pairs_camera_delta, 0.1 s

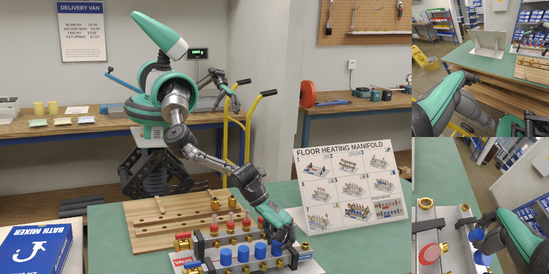R 207 304 1094, 0 95 30, 89 14 -44, 24, tips 15 25 124, 25 63 126, 6 65 125, -10 43 56, -22 42 51. L 93 -138 1898, -26 95 -19, -86 -14 50, 96, tips 15 12 123, 21 -106 124, 4 -106 125, -13 -107 122, -28 -104 102. Base. Camera 724, 1 -95 -31

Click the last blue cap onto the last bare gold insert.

R: position x=-1 y=+0 z=+0 grip=+1 thumb thumb_x=+0 thumb_y=-1 thumb_z=+0 index index_x=+0 index_y=+1 index_z=+0 middle middle_x=+0 middle_y=+1 middle_z=+0 ring ring_x=+0 ring_y=+0 ring_z=+0 little little_x=+0 little_y=+0 little_z=+0 | L: position x=-1 y=+0 z=+0 | base forward=+0 left=+0 turn_left=+0.0
